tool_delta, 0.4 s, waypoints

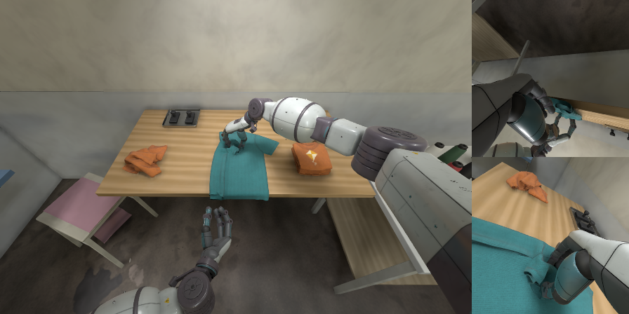R -1 647 667, 5 100 -2, -92 5 38, 42, tips 22 34 152, 30 92 154, 6 101 154. L -80 626 293, -17 -21 96, -62 -73 -27, 24, tips 21 -36 153, 30 -80 154, 6 -81 154. Base. Head 0 48. Camera 672, 0 74 67, 100 0 0

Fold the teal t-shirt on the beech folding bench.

R500494501501500500502t499496501i500500500m500497501 L500500500500500500499t500500500i500500500m500500500 B500500500
